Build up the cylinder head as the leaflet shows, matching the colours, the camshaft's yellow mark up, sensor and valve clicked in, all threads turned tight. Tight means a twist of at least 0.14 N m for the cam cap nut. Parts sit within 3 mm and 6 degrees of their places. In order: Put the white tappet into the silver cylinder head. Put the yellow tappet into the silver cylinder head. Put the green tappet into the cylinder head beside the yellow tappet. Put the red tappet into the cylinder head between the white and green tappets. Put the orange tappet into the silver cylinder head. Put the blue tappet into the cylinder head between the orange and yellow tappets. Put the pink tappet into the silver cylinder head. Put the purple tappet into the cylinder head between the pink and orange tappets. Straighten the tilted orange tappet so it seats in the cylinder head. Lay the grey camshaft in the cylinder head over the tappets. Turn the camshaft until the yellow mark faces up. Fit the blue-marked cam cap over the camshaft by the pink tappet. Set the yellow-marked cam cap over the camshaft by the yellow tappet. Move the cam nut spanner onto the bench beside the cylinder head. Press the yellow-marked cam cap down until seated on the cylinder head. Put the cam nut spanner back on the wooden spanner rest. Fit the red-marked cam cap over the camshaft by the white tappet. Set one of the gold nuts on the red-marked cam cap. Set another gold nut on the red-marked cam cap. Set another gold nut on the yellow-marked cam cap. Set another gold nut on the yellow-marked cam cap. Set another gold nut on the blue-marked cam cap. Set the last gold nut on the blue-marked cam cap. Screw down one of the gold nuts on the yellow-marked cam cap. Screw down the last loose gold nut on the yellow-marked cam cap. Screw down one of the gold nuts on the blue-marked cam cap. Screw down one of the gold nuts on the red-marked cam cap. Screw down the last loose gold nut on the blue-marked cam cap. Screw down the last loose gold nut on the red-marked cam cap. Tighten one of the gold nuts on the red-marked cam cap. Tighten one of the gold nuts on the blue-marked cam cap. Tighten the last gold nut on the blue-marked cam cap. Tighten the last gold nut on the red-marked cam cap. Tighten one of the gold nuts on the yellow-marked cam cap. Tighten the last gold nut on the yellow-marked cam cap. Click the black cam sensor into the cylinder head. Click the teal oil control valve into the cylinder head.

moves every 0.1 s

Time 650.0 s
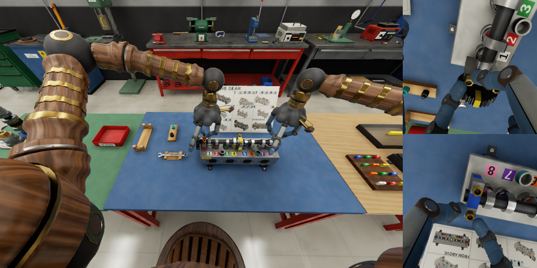C548 R596628367500600500416500554019t500480679i646500658m500519679r355500658e660549284 L504628368491600500584508447010t500516678i619500676m507486676r380500676e409533358 E510548

R499499499500497500500t500504500m500495500 L499500499500501499500t500497501i527500481m493494503r474500481
R499499499500494500500 L499500499500503499500
R499498500500495500500t500505500m500495500 L499500499500508500500t500501501m494496503
Rt500505500m500494500 L499500499499515500500t500499499i506500495m498503499r493500495
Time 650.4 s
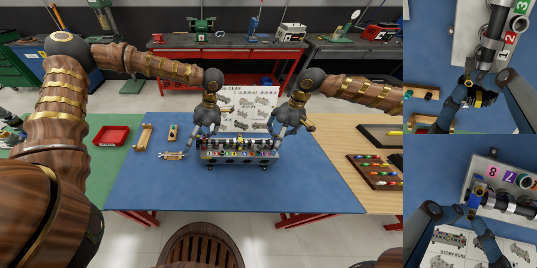C548 R596628367500600500413500549011t500485679i646500658m500515680r355500658e660550285 L504628368491600500579507439014t500515679i644500658m500481679r356500659e409534358 E510548

R499499499501505500500t500505500m500499499 L499500499498528500500t500496497i496500504m500509496r503500503e500507502
R499499499501511500500t500502499m500495497 L498499500497541500500t500492496i492500506m500513494r508500506
R499499499500521500500t500504496i496500503m499491494r504500504e498497503 L498499499496547501500i492500506r509500508e498511503
R498499499500534500500t500506495i493500506m499485492r508500506 L496500498496547501500t500491495i492500506r508500506
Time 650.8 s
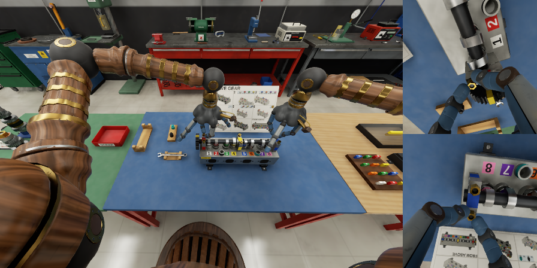C548 R596628367500600500427500569009t500487678i643500660m502515679r356500660e659549284 L505627368493600501531503405010t500516680i637500665m499486677r365500667e408537359 E510548

R498499499500542500500i492500506m498485492r508500506e497493503 L493500497496547501500t500490495i492500505r505500503e499512503
R498498498500544500500i492500506r508500506 L490500497496548502500i492500505r504500503e498511502
R498498498500545499500i492500506m497487493r508500506 L488499499496548503500i492500505r505500503e499509502
R498498499500546499500i492500505r508500505 L486498502497546503500i492500505r506500503e500510502
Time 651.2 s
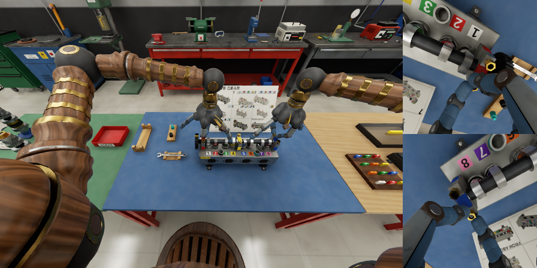C548 R595628367500600500486500599008t500487678i634500667m501514679r367500668e658545284 L505627368493600500461497408000t500510677i627500671m504494673r371500671e406542360 E510548

R498498499500548500500i492500505r508500505 L490498502497544501500t500497498i492500505m499500500r504500502e500509502
R499499499500548500500i492500505r508500505 L495501502498532502500i491500504r505500502e503508503
R500499500500548500500i492500505m502487493r508500505 L498502502499514502500t500499500i496500502m492498502e503503502
R499499500500548501500i491500505r509500505 Li503500499m491498502r501500500
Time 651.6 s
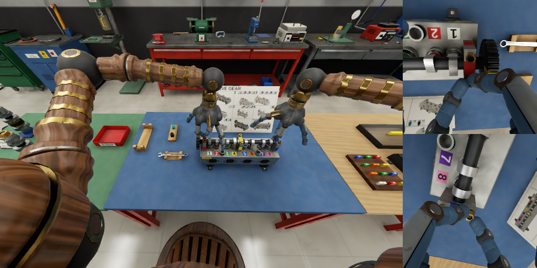C548 R596628367500600500556500583008t500486678i624500673m499514679r377500674e658541285 L504627368492600500430494429000t500510677i619500675m509493673r378500674e407545361 E510548

R499499499500547501500e497493502 Li507500497r497500498
R498499499500537500500i495500502r505500502 Li506500497r495500497
R498499500500518500500i496500502m499487493r504500501 Li504500497
R499499500500505500500
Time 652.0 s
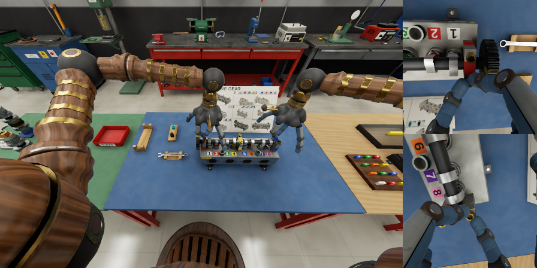C548 R596628367500600500586500551008t500486678i617500676m500514679r384500677e657539285 L504627368491600500430494429000t500510677i626500672m508493673r373500671e407544361 E510548

hold
hold
R499498499500496500500t500504498m500493496 L498501502501496500500t500499499i503500499m493497502r497500498
R499498499500491500500t500501500m500499500 L498501502501491500500t500503501i508500495m493493504r491500494
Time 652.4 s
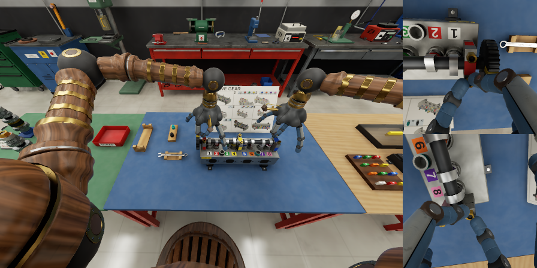C548 R596628367500600500584501554009t500486678i616500677m500514679r384500677e657539285 L504627368491600500433494426000t500510677i629500670m509493673r372500670e407544361 E510548

R499498500500481500500t500499500i501500500m500501500 L498501501502481500500t500507501i515500490m493489505r487500491
R498498500500471499500t500498500m500501500e500505503 L498500501503471500500t500509502i514500489m493487506r487500491
R498498499501464500500t500498499m500502499 L498500501504461500500i511500491m492486506r490500493e502493499
R499498499500460500500t500498499m500503499 L498500500504455500500m494489505r493500495
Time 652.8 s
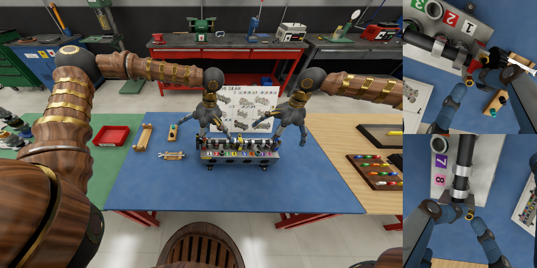C548 R596627367500600500551500586013t500483678i617500677m500516679r384500677e658541284 L504627368491600500475498403018t500519679i642500661m502481679r356500659e407542360 E510548

R499499498500458500500t500498500i501500499m500504500r498500499e501510503 L499499498505454500500i503500497m496496501e502490498
R499499499500457500500i505500497r494500498 L499499499505454500500i503500497m499501500
R499499499500457500500i515500492m500502500r483500491e500509504 L499499499504454499500e503490498
R499499499500458499500i520500488r480500488 L499500499504454499500i503500497r498500498
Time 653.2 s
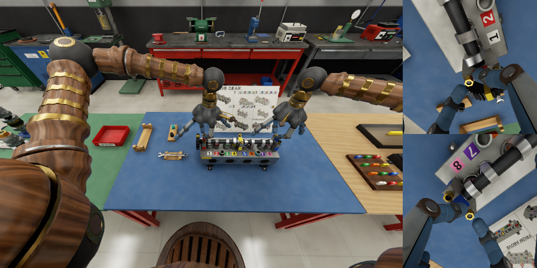C548 R596627367500600500488500599018t500481678i628500672m500519679r373500672e659545284 L504627368491600500543504410020t500520679i641500662m500480679r356500659e408537359 E510548

R499499499501457499500i519500487r482500488e500509504 L499500499504454500500e504490499
R498500499500456500500i512500491r487500491 L499501499504455500500i503500497
R499501499500455500500i509500493r491500493e500508503 L499500499503468499500i503500497
R499501499500456500500r495500495 L499500499501487499500i506500494
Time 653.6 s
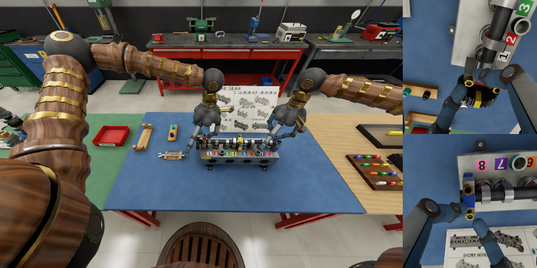C548 R596628367500600500429500570018t500481679i644500660m500519679r357500660e659548284 L504628368492600500584507446019t500520679i639500664m501481679r356500659e409533358 E510548

R499499499500469500500i503500497r497500497
R499499499500487500500i502500498 L498499499500500500500i507500494
R499499499
Ri504500496 L499500499i503500497m498500500
